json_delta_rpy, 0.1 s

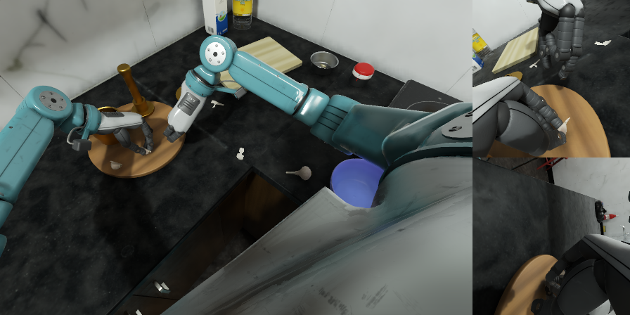R 517 -145 72, 48 21 -85, -48 88 -5, 17, tips 15 24 124, 16 69 125, 6 43 74. L 545 -58 34, -23 -6 -97, -25 97 0, 3, tips 15 -38 124, 21 -56 126, 4 -56 125. Base. Head -37 57. Camera 123 -42 532, 43 -32 -84, -60 -80 0

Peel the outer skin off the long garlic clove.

{"left": {"grip": 0.00}}
